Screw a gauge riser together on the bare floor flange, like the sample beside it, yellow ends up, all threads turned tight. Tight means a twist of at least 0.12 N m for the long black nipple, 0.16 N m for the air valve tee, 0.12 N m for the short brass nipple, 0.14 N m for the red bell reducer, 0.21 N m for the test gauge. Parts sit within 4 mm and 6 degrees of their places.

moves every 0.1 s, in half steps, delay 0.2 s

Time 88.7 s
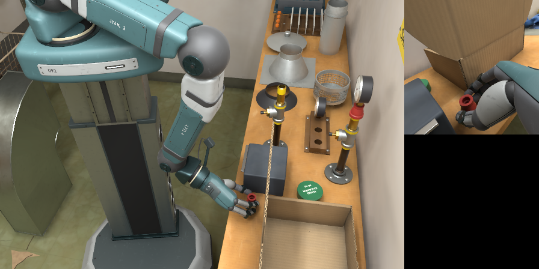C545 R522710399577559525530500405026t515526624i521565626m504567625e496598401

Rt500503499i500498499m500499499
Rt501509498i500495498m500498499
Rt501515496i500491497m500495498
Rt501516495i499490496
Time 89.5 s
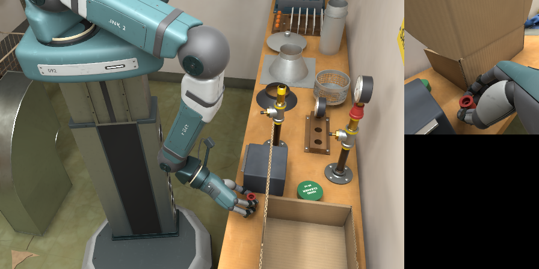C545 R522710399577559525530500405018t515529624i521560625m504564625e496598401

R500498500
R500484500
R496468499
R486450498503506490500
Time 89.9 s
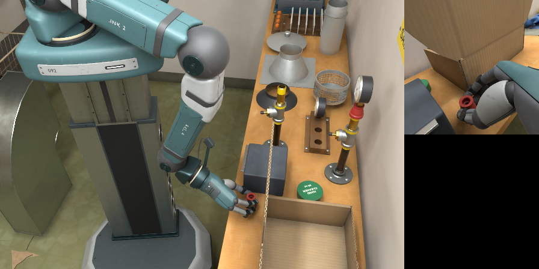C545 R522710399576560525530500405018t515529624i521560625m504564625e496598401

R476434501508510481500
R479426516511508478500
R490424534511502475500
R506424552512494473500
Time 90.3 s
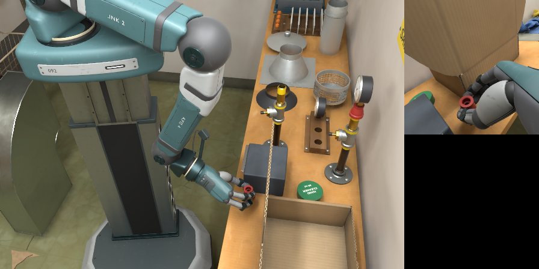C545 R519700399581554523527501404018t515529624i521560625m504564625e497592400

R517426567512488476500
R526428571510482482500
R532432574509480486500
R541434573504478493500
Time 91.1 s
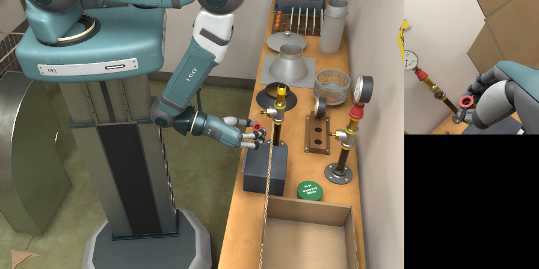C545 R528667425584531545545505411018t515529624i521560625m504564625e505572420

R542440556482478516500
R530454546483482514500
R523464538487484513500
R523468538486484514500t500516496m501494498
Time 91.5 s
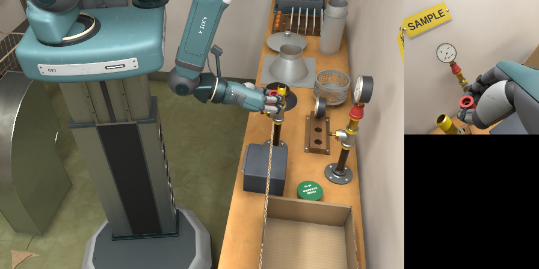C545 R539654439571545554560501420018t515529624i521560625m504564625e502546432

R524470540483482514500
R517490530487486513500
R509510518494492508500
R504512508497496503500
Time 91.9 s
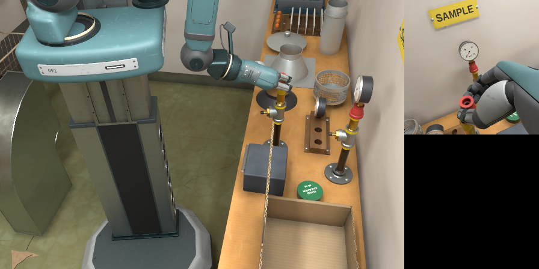C545 R544647448559558556569499428018t515529624i521560625m504564625e494531438

hold
R500500500
hold
hold
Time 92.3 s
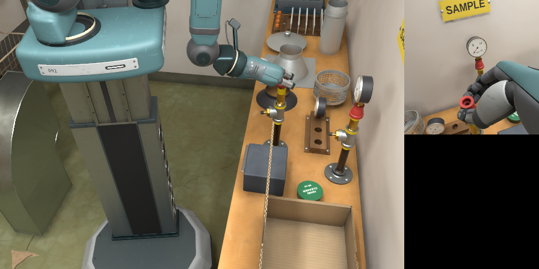C545 R545649450555562556572499431018t514529624i521560625m504564625e494531439

R500502500496498507500
R502504501494496513500
R500504500494498510500
R500504500
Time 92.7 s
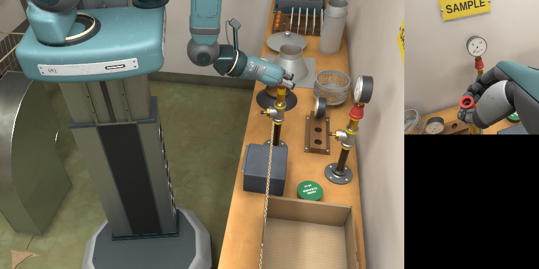C545 R545649450553564556572500431018t514529624i521560625m504564625e494530439

R500504500500500500500
R500504500
R500504500
R498506499
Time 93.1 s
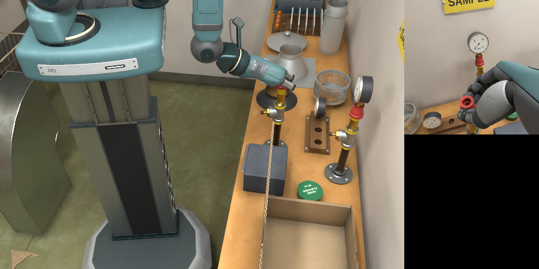C545 R545650450549567555573502432018t514529624i521560625m505564625e493529439

R498506499
R500504500
Rt502516495i500491497
hold
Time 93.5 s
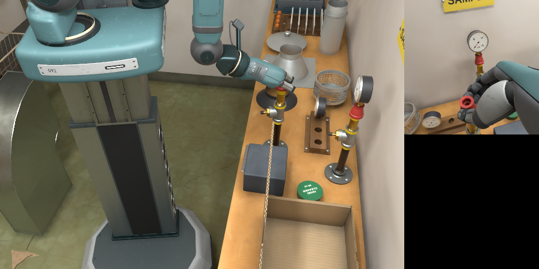C545 R545652450550567555573502432018t514529624i521560625m505564625e494530439

hold
R500502500t501512497i499493498m500495498
Rt500504499i499498499m500498499
Rt500499500i500501500m500501500
Rt500497500i500503500m500503500
R500500500t500495500i500505500m500505500
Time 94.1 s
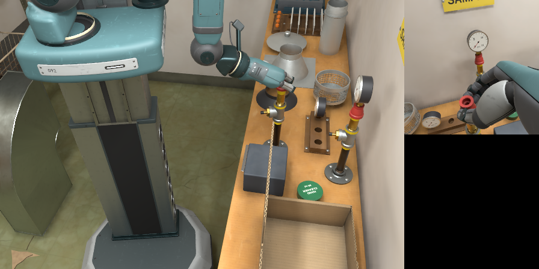C545 R545652450550567555573502432020t515528624i521561625m505564625e494530439

Rt500484500i500519500m500513500
Rt500487500i500516500m500513500
Rt500492500
hold
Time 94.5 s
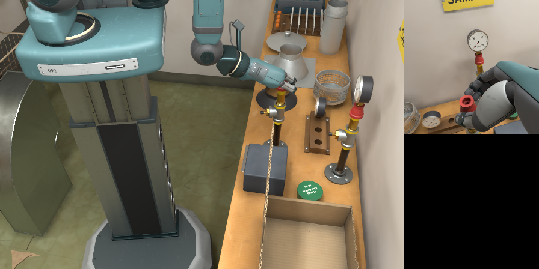C545 R545652450549567555573502432040t515518625i521573626m505574625e494530439

hold
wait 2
R499498502496498502500
R502496504481486510500
R505496504462472518500
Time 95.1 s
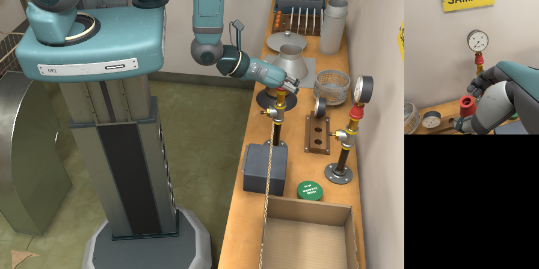C545 R545652450550567555573502432051t515514625i521579625m505580625e494530439

R505494507447456526500
R506494508438444531500
R506496508436432533500
R505498509439426535500
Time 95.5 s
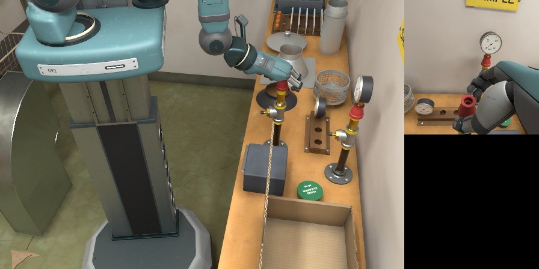C545 R545652451530585543585496448051t515514625i521579625m505580625e489523439

R504498511443422534500
R504498511449416533500
R501502511453412534500
R498504512459410534500
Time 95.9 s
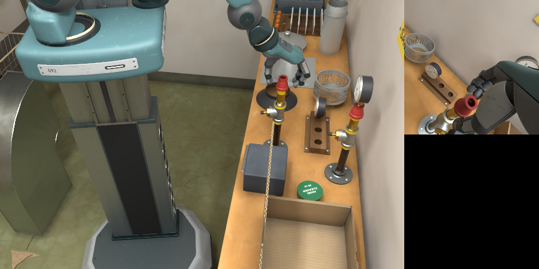C545 R545652451493600505600507501051t515514625i521579625m505580625e484517441

R498504512465406533500
R497504510471406535500
R495502509477410533500m499499500
R495502506484418531500t500505500i500495500m499495500
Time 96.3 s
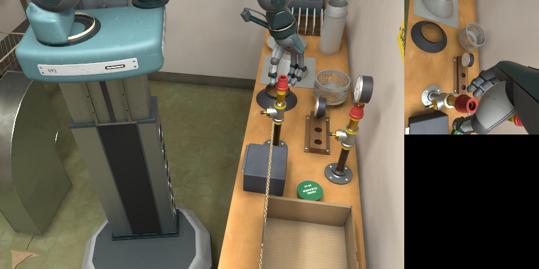C545 R545652452480591463573539556051t515514625i521579625m505580625e486520445

R496502502489436525500m500495500
R497502500496454517500t500505500i500495500m500495500
R497500500498476509500t500505500i500495500m500495500
Rt500504500i500495500m500495500
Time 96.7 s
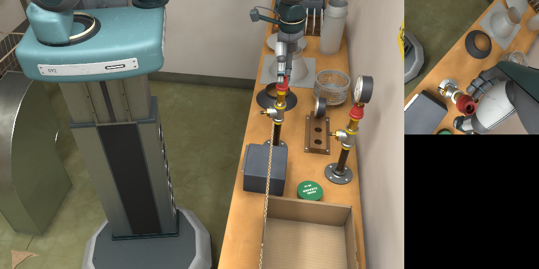C545 R544652452490581442520559578044t515517625i521576625m504576625e490526449

R500500500t500504500i500495500m500495500
Rt500505500i500495500m500498500
Rt500501500i500499500m500499500
Rt500508498i500496499m500497499
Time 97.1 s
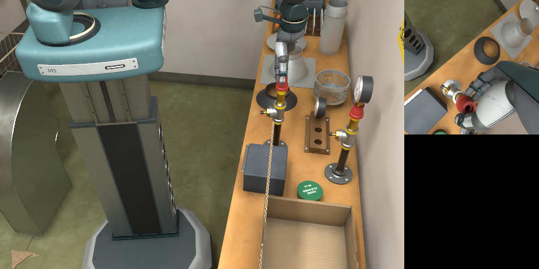C545 R544652452493580440509560579034t515522625i521570626m504571626e491527449

Rt501515496i499492497m500495498
R498500499500502500500t502520495i499488497m500493498
R501500498500518500500
R504500498500536500500t501519495i500488497m501492498
R507500498500560500500
R509500495500580500500
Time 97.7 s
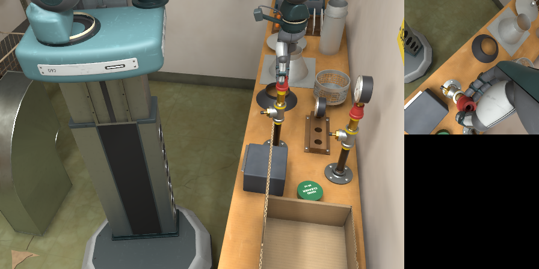C545 R544652452488580441517560578030t516524624i521568625m504570625e491527449

R511500493499592502500
R509500492499598502500
R506500490500602500500
R505500488500604500500
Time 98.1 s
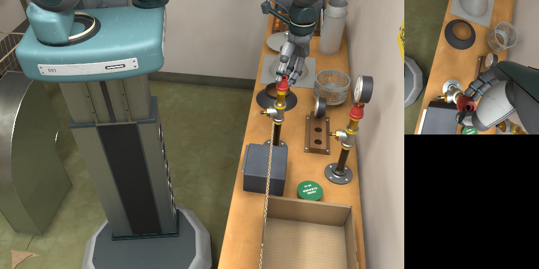C545 R545652452456580459558560554030t515524624i522568625m504570625e493529447

R502500486500604500500
R499500486499604502500
R496500486500604503500
R495500488499602502500
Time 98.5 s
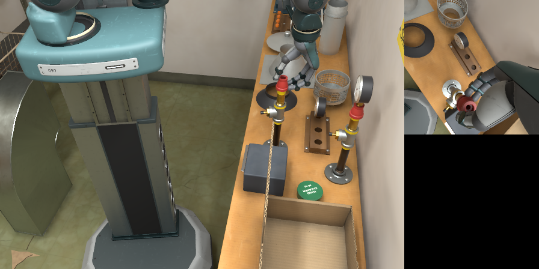C545 R546652451440580502580560497030t515524624i522568625m505570625e493529443

R492500488500602500500
R488500490499604502500
R486500491500604503500
R487500494500602503500
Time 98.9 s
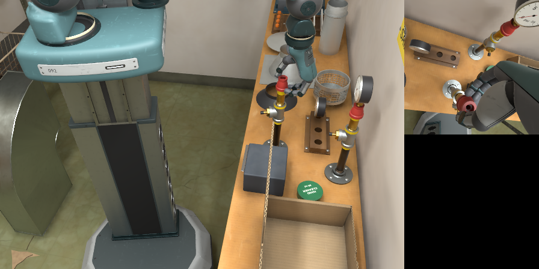C545 R546653450460580544555560441030t515524624i522568625m505570625e491526439

R484500497500604500500
R484500500500604500500
R485500503500604503500
R485500506500602503500
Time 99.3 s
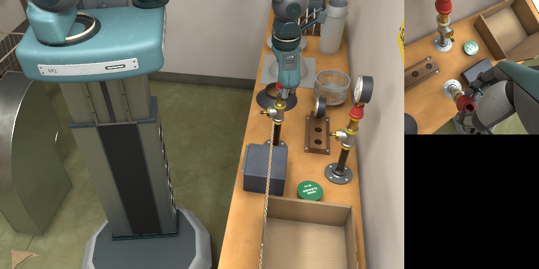C545 R545653449503580560497560420030t516524624i522568625m505570625e489523439

R486500507500592500500
R489500507500580500500
R492500506500558500500
R495500506500538500500t500514496i499492498m500494498
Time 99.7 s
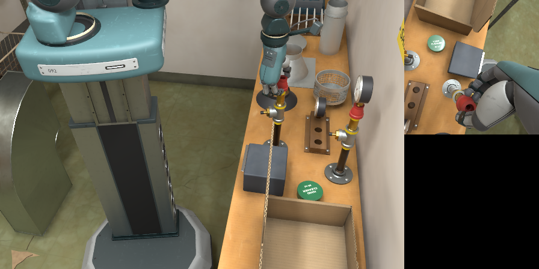C545 R544653449542580543444560443030t516524624i522568625m505570625e486520441

R496500505500518500500t500505499i500497499m500498499
Rt500499500i500501500m500501500
Rt500497500i500504500m500504500
Rt500496500i500505500m500506500
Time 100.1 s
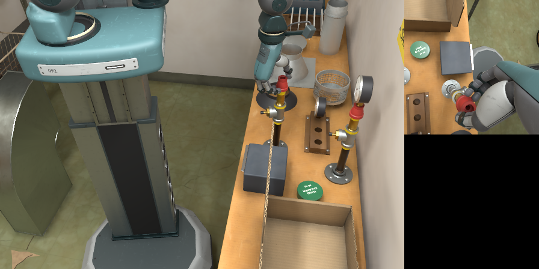C545 R544653450550580532431559458031t516523624i522568625m505570625e486520443

Rt499492500i499511500m500509500
Ri499508500m500506500
Rt499496500
R501498498
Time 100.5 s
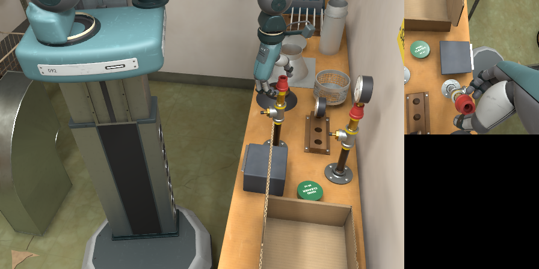C545 R544653450550580532432560458046t516516624i522576625m504578625e486520443

R500490500
R500482500
R499476502
R500474500
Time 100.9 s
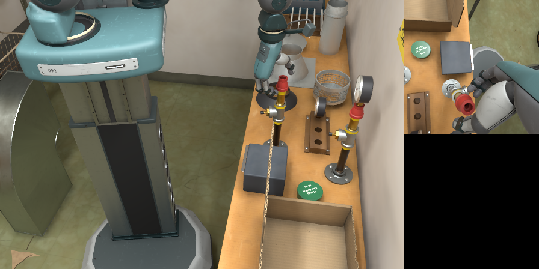C545 R544651450551580532432560458050t515514624i521579625m504579625e486519443

R499474494500492497500
R500478487500480497500t500502500
R505488481499460494500t500501500i500499500m500499500
R512500479499444492500t500501500
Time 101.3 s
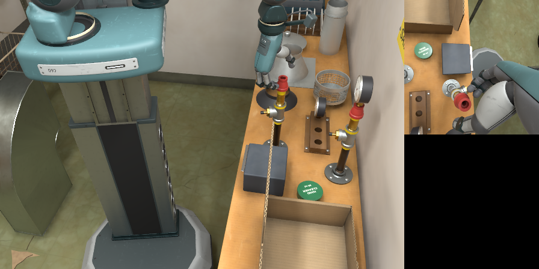C545 R544646449550580534435560455050t515514624i521579625m504579625e482516443

R523510485497434487500
R528518492496432486500
R531520500494436485500
R533520507493440484500
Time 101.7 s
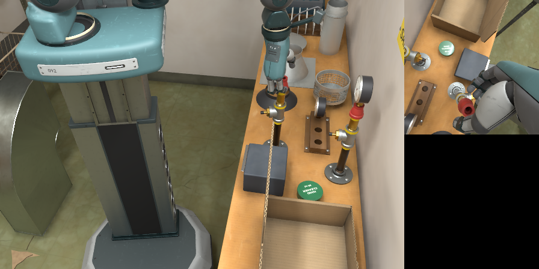C545 R546646446539577550459563434049t515515624i521578625m504578625e483516439

R535524514492440485500
R542528522488436483500
R556538536485424477500
R568546549479412472500
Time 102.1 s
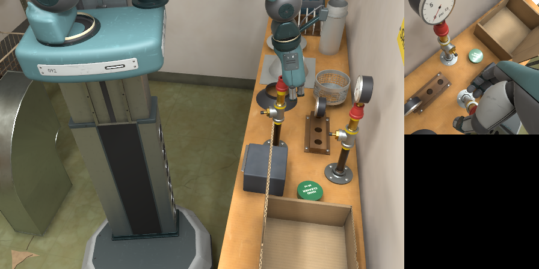C545 R554652449518578561507560421048t515515624i521578625m504578625e487521438

R575554560476408470500
R576560568473412467500
R575564576471418466500
R568568575473426467500
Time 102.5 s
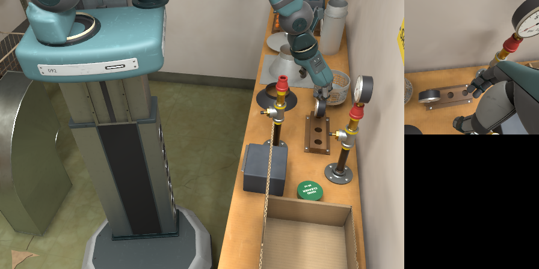C545 R568663460496586552566541437048t515515624i521578625m504578625e496533443

R554570563478444474500
R537570549485462480500
R517558530492480488500
R503544513
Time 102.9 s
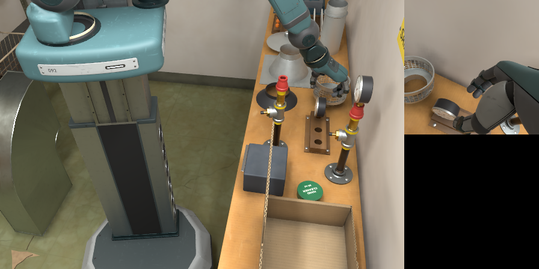C545 R582678473494595532595515473048t515515624i521578625m504578625e503553450

R498524506501500498500
R499508502
hold
hold
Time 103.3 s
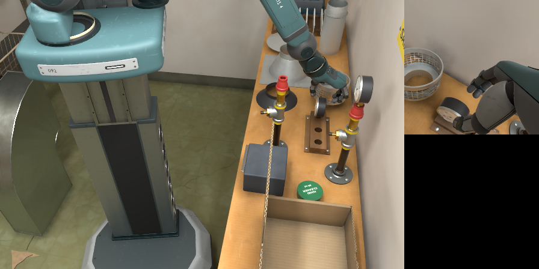C545 R583686476495595530597512479048t515515624i521578625m504578625e505563453

R499512504503502500500
R498526509504504498500
R498534512
R498534512
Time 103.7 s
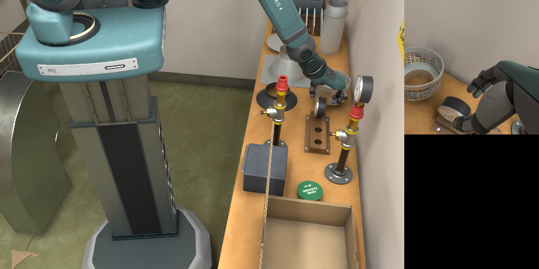C545 R583688476496595531597512478048t515515624i521578625m504578625e505564453

R498528509
R499520507500500500500t500505500i500496500m500495500
R499514504
R500508503t500505500i500496500
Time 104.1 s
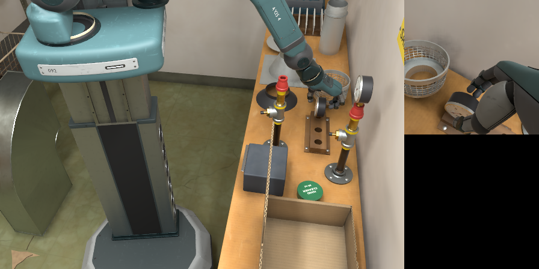C545 R582695479496595532597512477048t515515624i521578625m504578625e505571454

Rt500504500i500496500m500496500
Rt500504500m500496500
Rt500504500i500496500m500496500
Rt500504500m500496500
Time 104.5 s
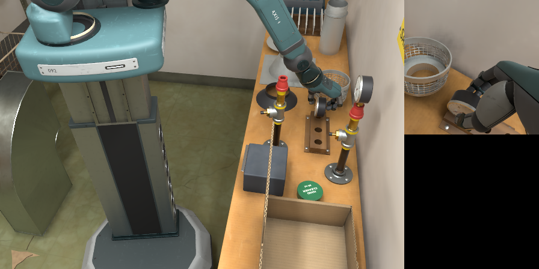C545 R583696479496595532597512478037t515521624i521573625m505572625e505573455

Rt500504500i500497500m500496500
Rt500504500i500497500m500495500
Rt500504500i500497501m500495500
Rt500502500i500497501m500501500
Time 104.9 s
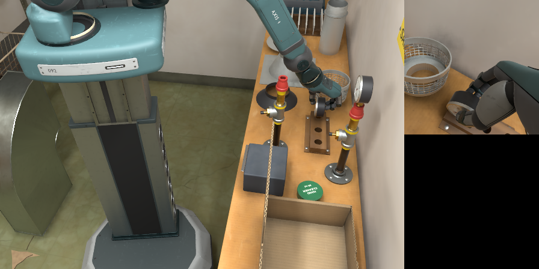C545 R583696479496595532597512478029t515525624i521569625m505568625e505573455

Rt499500500i500496500
R499500502500500500500i500494500
Rt500505499i500497499m500498500
Rt501513497i500494498m500495499
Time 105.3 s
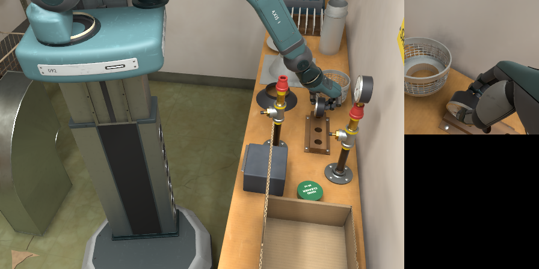C545 R583696479496595532597512478026t515526625i521566626m505568625e505573455

R498500499t502521494i499490496m500493498
Rt502521494i499487496
Rm500493498
Rt502519494m500493497
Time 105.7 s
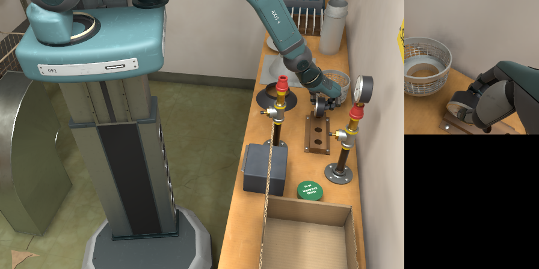C545 R582696479496595532597512478022t515529624i521565625m504566625e505573455

hold
hold
R500478500
R498454499
R488430493
